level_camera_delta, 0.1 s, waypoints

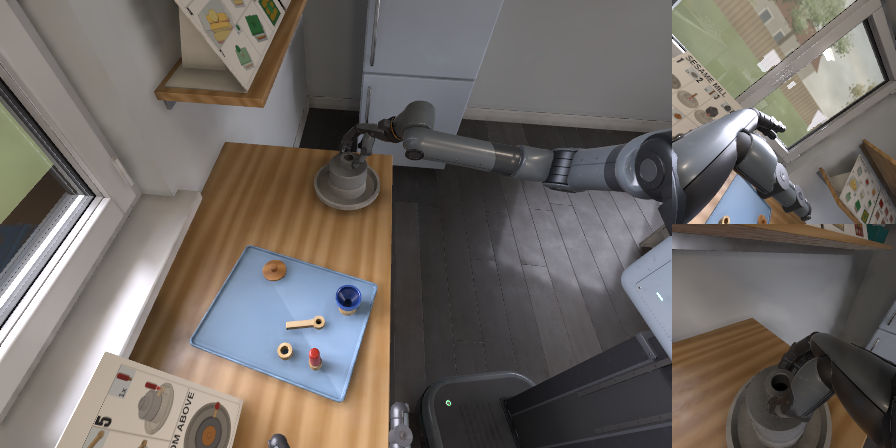R 48 647 733, -50 83 -25, -43 1 90, 43, tips 17 17 124, 26 76 125, 6 76 125, -13 42 57. L 10 380 40, -24 -4 97, 97 1 24, 96, tips 17 13 122, 29 -106 124, 6 -107 125, -18 -107 121. Camera 1653, 1 79 61, 100 -1 0

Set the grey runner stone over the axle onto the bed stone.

R501499499500500500504t500498500i500502500m500502500r500499501 L501500499500500500500
